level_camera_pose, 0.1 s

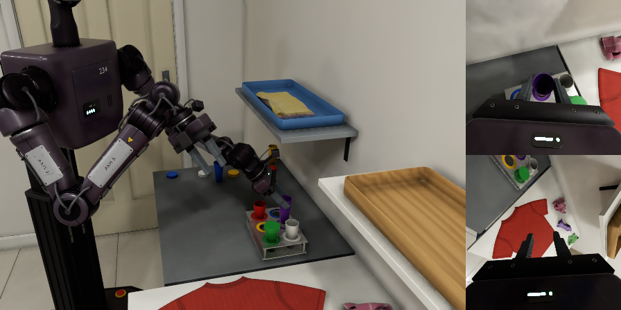R -49 430 870, 55 81 -21, 76 -59 -28, 40. L 165 658 1072, 69 71 -11, -15 0 -99, 41. Base. Camera 797, 0 42 91, 100 1 0
R488608468555581479576441472040 L541665518569571489485500401041 B500500500

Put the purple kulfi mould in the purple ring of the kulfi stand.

L541667518569572489485500401039
